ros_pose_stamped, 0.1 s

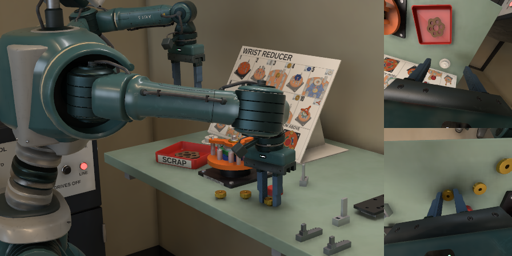R 447 -171 16, 1 0 -100, -43 90 0, 27. L 442 319 192, 1 0 -100, -34 94 0, 80. Base. Camera -191 -1375 554, 34 90 -26, 93 -36 -4
right_pose: {position: {x: 0.4472, y: -0.1706, z: 0.0162}, orientation: {x: -0.220, y: 0.976, z: -0.001, w: 0.005}}
right_gripper: {position: 0.0267}
left_pose: {position: {x: 0.4417, y: 0.3191, z: 0.1915}, orientation: {x: -0.174, y: 0.985, z: -0.001, w: 0.006}}
left_gripper: {position: 0.0796}
base: {forward: 0.0000, left: 0.0000, turn_left: 0.000}

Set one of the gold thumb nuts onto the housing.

right_pose: {position: {x: 0.4472, y: -0.1706, z: 0.0163}, orientation: {x: -0.220, y: 0.976, z: -0.001, w: 0.004}}
right_gripper: {position: 0.0166}
base: {forward: 0.0001, left: 0.0000, turn_left: 0.000}
